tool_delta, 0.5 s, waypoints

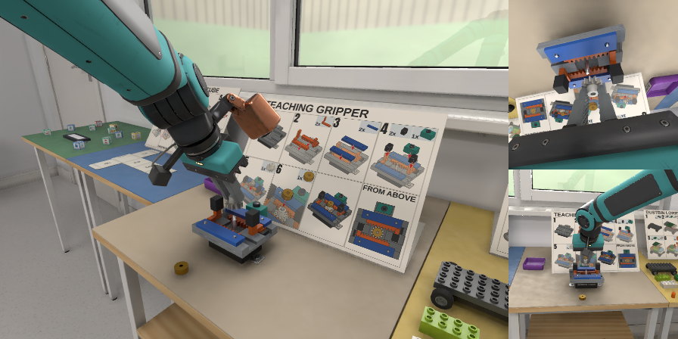R -42 236 501, 32 87 37, -78 2 62, 16. Camera 351, 0 35 94, 100 1 0

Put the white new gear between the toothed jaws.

R510495504499499502484
